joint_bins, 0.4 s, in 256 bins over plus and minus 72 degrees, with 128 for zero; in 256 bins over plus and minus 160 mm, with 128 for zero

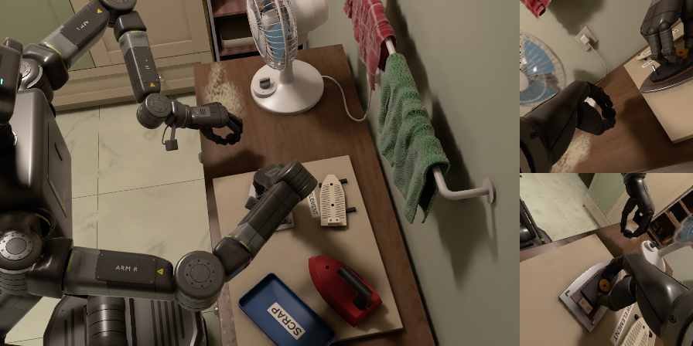R joints 78 16 -80 60 110 -74 -72, 519 -9 53, 1 0 -100, -34 94 -1, 34, tips 15 23 124, 23 71 125, 6 71 125, -10 41 62, -21 39 57. L joints 92 53 -119 132 6 -75 106, 455 189 73, 37 1 -93, -93 -1 -37, 20, tips 15 -29 125, 24 -63 125, 6 -65 125, -10 -41 62, -21 -40 56. Torso joints 286. Camera 422 -836 1343, 6 58 -82, 98 -19 -6

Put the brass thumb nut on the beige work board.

131 144 118 162 104 164 200 90 128 128 128 128 128 128 128 128 128 128 128 130 128 128 130 129 128 128 129 129 128 128 11 129 121 126 127 131 128 128 130 127 128 128 127 128 128 128 126
